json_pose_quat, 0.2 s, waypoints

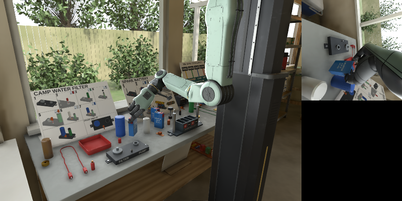R 301 -313 121, 45 -42 -79, 68 74 0, 31, tips 20 22 148, 20 91 150, 8 52 78, -13 50 69. Base. Camera 605 536 481, -41 -86 -28, -90 43 -1
{"arm": {"position": [0.301, -0.313, 0.121], "rotation": [0.303, 0.343, 0.881, -0.118], "gripper": 0.031, "thumb": [0.020, 0.022, 0.148], "index": [0.020, 0.091, 0.150], "middle": [0.008, 0.052, 0.078], "ring": [-0.013, 0.050, 0.069]}, "base": [0.000, 0.000, 0.000]}

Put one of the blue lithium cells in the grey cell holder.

{"arm": {"position": [0.300, -0.313, 0.122], "gripper": 0.017, "thumb": [0.021, 0.043, 0.145], "index": [0.022, 0.070, 0.146], "middle": [0.008, 0.054, 0.076], "ring": [-0.014, 0.050, 0.068]}}
